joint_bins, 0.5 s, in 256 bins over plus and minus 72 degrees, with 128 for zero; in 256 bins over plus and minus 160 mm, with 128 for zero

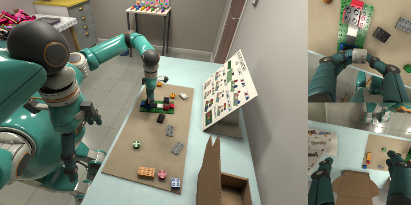R joints 12 131 65 111 -38 106 152, 311 -231 1117, 0 0 -100, 0 100 0, 126, tips 0 -75 146, 12 74 147, -12 74 147. L joints 113 75 -66 119 -78 96 -11, 448 191 899, 0 3 -100, 14 -99 -3, 26, tips 0 21 145, 12 -21 146, -12 -21 146. Torso joints 352. Base. Camera 475 -449 1454, -1 74 -67, 100 3 2

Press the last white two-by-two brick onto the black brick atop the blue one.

128 128 128 128 128 128 128 255 128 128 128 128 128 128 128 128 128 123 140 131 134 129 127 105 22 128 128 128 128 128 128 128 128 128 128 128 128 128
